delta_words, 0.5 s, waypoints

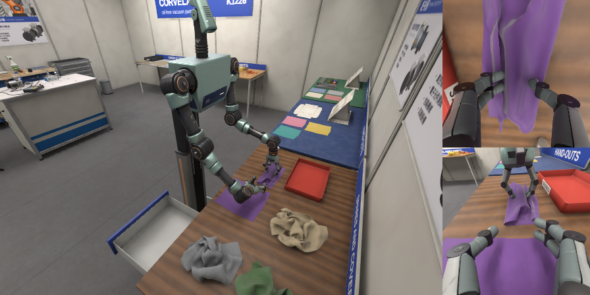R 213 856 898, 50 41 77, 84 0 -54, 59, tips 0 -39 146, 12 37 147, -12 38 147. L 336 892 1054, 6 100 -3, -84 7 54, 39, tips 0 29 145, 12 -28 147, -12 -28 147. Base. Camera 1716, -1 55 84, 100 2 0

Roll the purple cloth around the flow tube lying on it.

R down 1 near 1 open 1t500500500i500500500m500500500 L right 2 down 2 close 9t500496500i500505500m500505500 B500500500
